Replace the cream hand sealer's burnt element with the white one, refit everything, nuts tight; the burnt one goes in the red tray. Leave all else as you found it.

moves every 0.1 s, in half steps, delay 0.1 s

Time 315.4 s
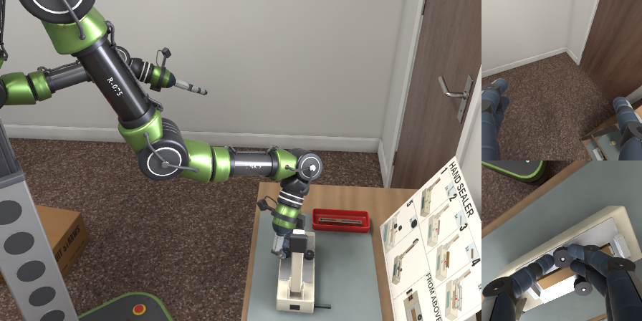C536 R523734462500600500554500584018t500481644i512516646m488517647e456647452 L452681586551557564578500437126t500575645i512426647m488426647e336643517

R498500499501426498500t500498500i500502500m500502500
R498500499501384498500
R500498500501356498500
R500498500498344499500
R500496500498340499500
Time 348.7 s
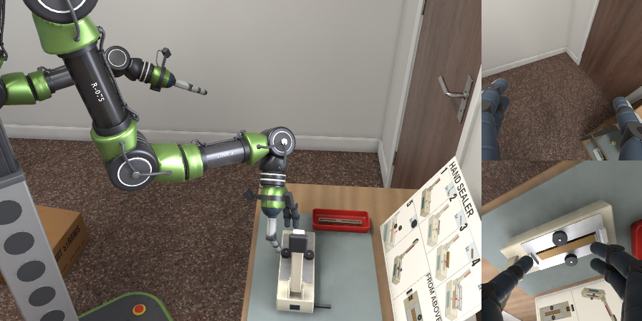C536 R521719464529595489538499592071t500455645i512543646m488543647e436651448 L452681586551557564578500437126t500575645i512426647m488426647e336643517

R483458522465468445500
R483460522463468446500
R483464522460470447500
R483464520459472449500
R486468519462476454500
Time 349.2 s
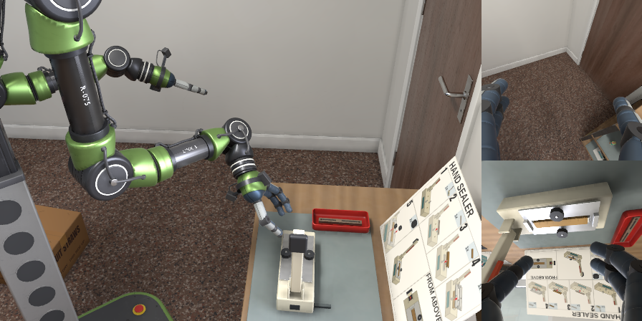C536 R519711468563573476520514597071t500455645i512543646m488543647e426651442 L452681586551557564578500437126t500575645i512426647m488426647e336644517

R486474517468482462500
R492482512479488474500
hold
hold
hold
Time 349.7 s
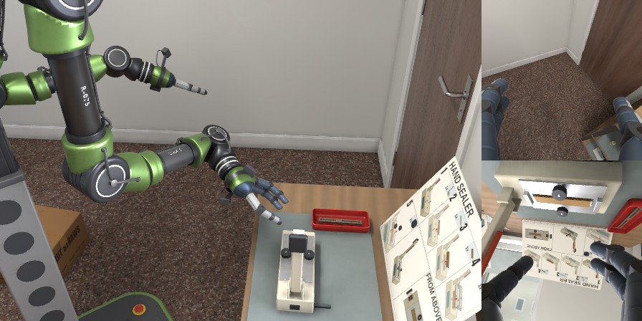C536 R518707470577558472515525596071t500455645i512543646m488543647e425651440 L452681586551557564578500437126t500575645i512426647m488426647e336644517

hold
hold
hold
hold
hold
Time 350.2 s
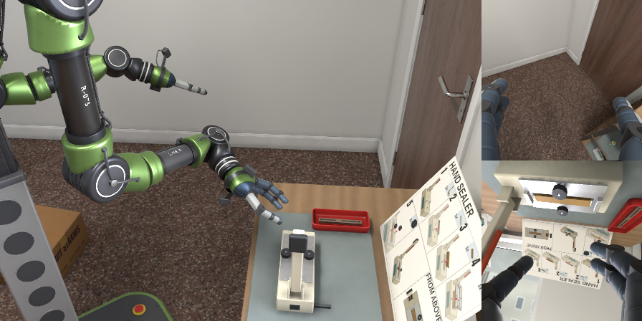C536 R518707470577557472515525596071t500455645i512543646m488543647e425651440 L452681586551557564578500437126t500575645i512426647m488426647e336644517

hold
hold
hold
hold
hold
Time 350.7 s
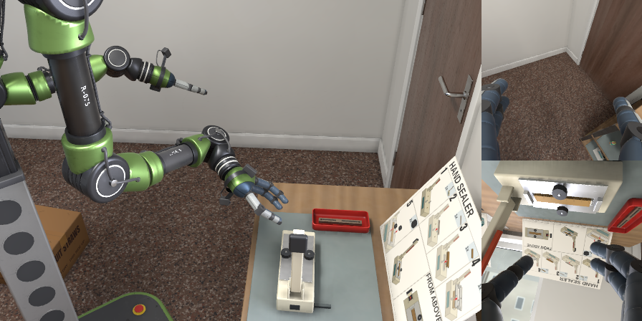C536 R518707470577557472515525596071t500455645i512543646m488543647e425651440 L452681586551557564578500437126t500575645i512426647m488426647e336644517

done
